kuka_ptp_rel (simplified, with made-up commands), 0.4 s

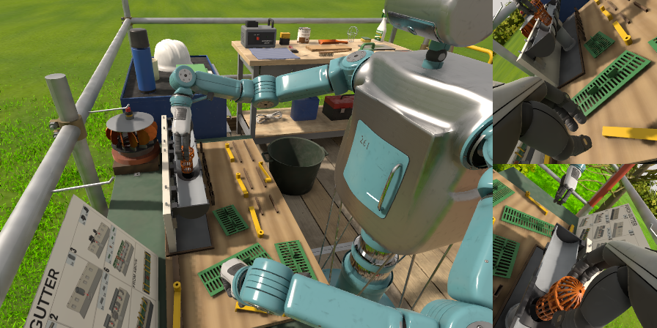R joints 67 33 -32 60 80 -91 -62, 588 -277 971, 0 0 -100, 27 96 0, 45, tips 15 16 124, 24 75 125, 6 76 125. L joints 51 36 -48 85 78 -66 -41, 522 160 856, -1 -2 -100, -33 94 -1, 16, tips 15 -31 124, 24 -63 125, 6 -62 125. Torso joints 312. Base. Camera 615 507 1456, -23 -79 -57, -97 25 4

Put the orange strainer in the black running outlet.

R: PTP_REL {A1 -0.80, A2 -0.14, A3 -0.22, A4 0.13, A5 -0.36, A6 0.50, A7 -0.12}
R: GRIP(30.0)
